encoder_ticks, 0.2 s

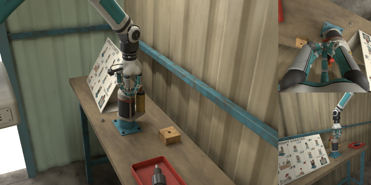R joints -16 46 92 0 42 -35, 619 157 203, 0 0 -100, 63 78 0, 8, tips 0 -12 146, 11 -4 146, 8 10 147, -7 10 146, -11 -4 147. Torso joints 898. Camera 132 -825 757, 42 78 -45, 88 -47 0
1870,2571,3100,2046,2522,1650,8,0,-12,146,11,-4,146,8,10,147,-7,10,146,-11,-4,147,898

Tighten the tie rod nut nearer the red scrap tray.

1869,2569,3102,2044,2520,1947,0,0,1,138,-8,3,133,-6,-8,132,3,-5,134,8,2,133,898
